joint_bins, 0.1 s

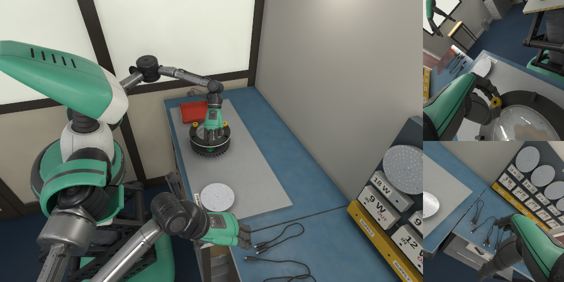R joints 112 110 -70 132 -87 79 -157, 387 -391 1017, 0 0 -100, 100 0 0, 96, tips 15 -12 123, 21 106 124, 4 106 125, -13 107 122, -28 104 102. L joints 115 45 -101 92 132 -73 -72, 493 103 906, 0 1 -100, 37 93 1, 18, tips 15 -31 124, 24 -63 126, 6 -64 126, -10 -40 63, -21 -39 57. Torso joints 167. Base. Camera 296 -664 1605, 19 72 -67, 96 -27 -1

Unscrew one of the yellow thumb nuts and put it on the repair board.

129 128 129 128 129 129 128 255 128 128 128 128 128 128 128 128 128 128 128 128 128 128 128 144 138 113 148 112 154 175 8 128 128 128 128 128 128 128 128 128 128 128 127 128 128 128 127 128 128 128
